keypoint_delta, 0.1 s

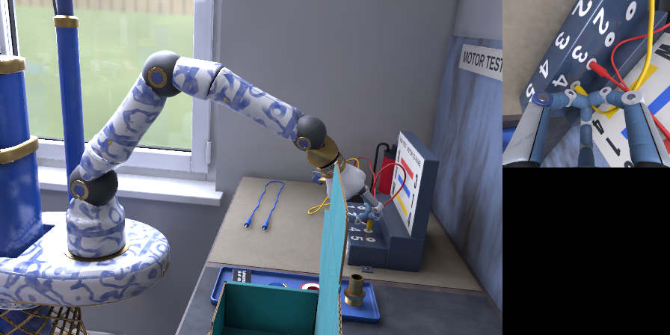R 290 414 951, 64 77 10, 77 -64 4, 1, tips 0 -5 130, 9 5 133, -9 6 133. Base. Camera 496, 2 31 95, 100 -6 0

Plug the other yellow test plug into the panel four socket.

R502517501501498500494504500t500503499i490494493m509494494 B500500500
